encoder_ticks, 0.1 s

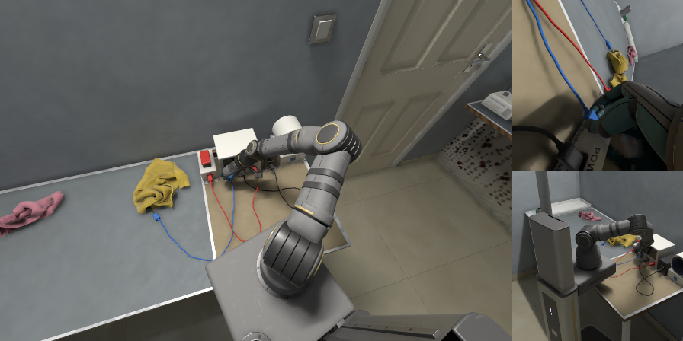R joints 64 66 51 107 -13 21 -109, 488 -32 44, 32 -6 -95, 19 98 0, 14, tips 14 25 104, 17 52 106, 3 52 106. Torso joints 574. Base. Head -30 54. Camera 3 122 777, 50 -29 -81, -50 -86 0
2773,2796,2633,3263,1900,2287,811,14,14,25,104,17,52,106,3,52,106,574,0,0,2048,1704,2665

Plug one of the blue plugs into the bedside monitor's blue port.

2775,2795,2634,3264,1900,2288,810,17,14,24,104,17,55,106,3,55,106,574,0,0,2048,1705,2665
